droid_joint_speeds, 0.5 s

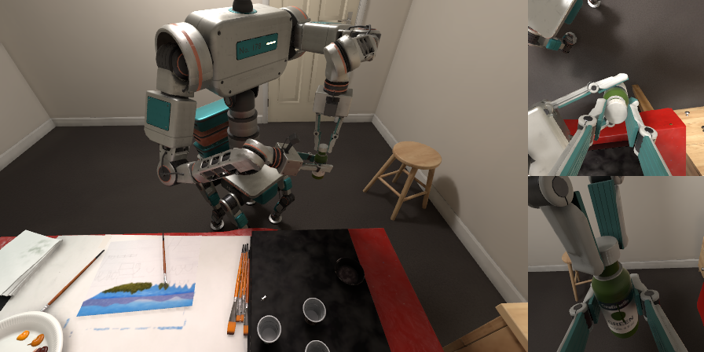R joints 10 24 -16 124 -135 67 -51, 524 -75 131, 46 82 -34, 87 -49 0, 39. L joints 98 -3 -84 77 -129 118 155, 518 -86 210, 0 0 -100, 91 42 0, 29. Torso joints 242. Camera 821 -686 643, -52 54 -66, 73 69 0

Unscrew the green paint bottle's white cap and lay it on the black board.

[0.00, 0.00, 0.00, 0.00, 0.00, 0.00, 0.00, 0.78, 0.05, 0.00, 0.01, -0.01, 0.02, 0.03, -0.02, 0.85, 0.000]
